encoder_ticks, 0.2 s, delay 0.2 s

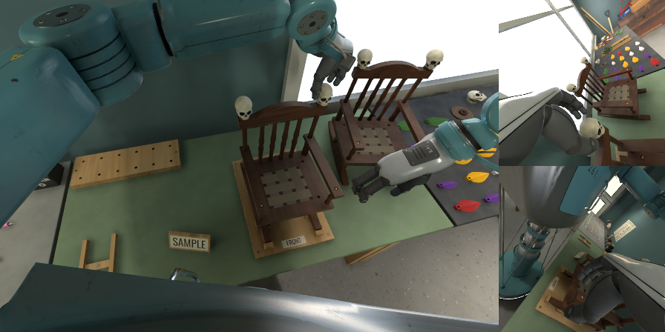R joints 38 58 -37 116 99 -84 -57, 343 -225 1043, 0 -1 -100, -20 98 -1, 53, tips 15 13 124, 24 80 126, 6 80 125. L joints 90 3 -84 73 62 -61 36, 546 -108 1132, 5 -3 -100, -78 62 -6, 49, tips 15 -15 125, 24 -79 125, 6 -79 125. Torso joints 416. Base. Camera 106 8 1459, 55 6 -84, 12 -99 0
2480,2708,1632,3367,3170,1098,1395,53,15,13,124,24,80,126,6,80,125,3070,2078,1091,2876,2758,1357,2460,49,15,-15,125,24,-79,125,6,-79,125,416,0,0,2048

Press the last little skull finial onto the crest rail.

2480,2708,1632,3367,3170,1098,1395,53,15,13,124,24,81,126,6,80,125,3068,2051,1092,2822,2790,1340,2421,49,15,-16,124,24,-78,126,6,-79,125,416,0,0,2048
